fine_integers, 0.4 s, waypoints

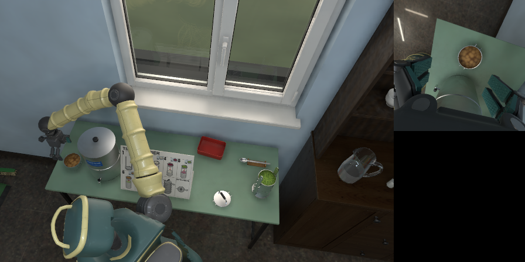R 771 -219 217, -6 3 -100, 48 -88 -6, 112. Base. Camera -329 89 1735, 31 -48 -82, -81 -59 4
77108,-21900,21699,-29951,-7686,831,11200,0,0,0

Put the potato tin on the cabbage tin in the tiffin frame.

79579,-24181,5906,-29756,-9943,43,11200,9,0,6
